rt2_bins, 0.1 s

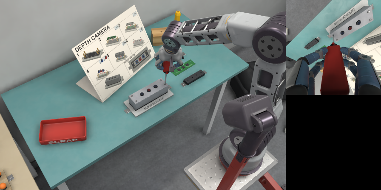R 761 31 216, 28 -18 -94, 56 83 1, 31, tips 19 -22 146, 18 26 146, -18 30 146, -18 -21 146. Camera 92 653 1150, 50 -36 -79, -59 -81 0

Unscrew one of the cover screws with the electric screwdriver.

0 128 128 128 128 128 128 221 128 128 128 128 128 128 128 128 128 128 128 128
